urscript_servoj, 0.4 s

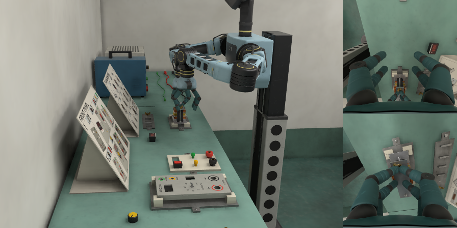R joints 78 14 -84 107 79 -95 102, 361 31 113, 1 1 -100, 98 -19 1, 0, tips 18 -8 129, 19 6 129, -19 13 130, -19 -12 131. L joints 76 70 -72 132 -90 97 61, 363 236 161, 0 0 -100, 100 -1 0, 55, tips 19 36 131, 19 -35 131, -19 -35 131, -19 36 131. Torso joints 725. Base. Camera 582 1778 635, -9 -95 -31, -100 10 1
servoj([1.3551, 0.2482, -1.4719, 1.8668, 1.3725, -1.6653, 1.7863]) # right
rq_move(255) # right
set_thumb([0.018, -0.008, 0.129]) # right
set_index([0.019, 0.006, 0.129]) # right
set_middle([-0.019, 0.013, 0.130]) # right
set_ring([-0.019, -0.012, 0.131]) # right
servoj([1.3348, 1.2198, -1.2517, 2.2973, -1.5726, 1.6955, 1.0575]) # left
rq_move(129) # left
set_thumb([0.019, 0.036, 0.131]) # left
set_index([0.019, -0.035, 0.131]) # left
set_middle([-0.019, -0.035, 0.131]) # left
set_ring([-0.019, 0.036, 0.131]) # left
set_torso([0.725])
set_base([0.000, 0.000, 0.0000])

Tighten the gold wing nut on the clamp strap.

servoj([1.3301, 0.2404, -1.4576, 1.8778, 1.3572, -1.6877, 2.0838]) # right
rq_move(238) # right
set_thumb([0.018, -0.013, 0.131]) # right
set_index([0.019, 0.011, 0.131]) # right
servoj([1.3353, 1.2191, -1.2515, 2.2981, -1.5723, 1.6963, 1.0588]) # left
rq_move(127) # left
set_index([0.019, -0.036, 0.131]) # left
set_middle([-0.019, -0.036, 0.131]) # left
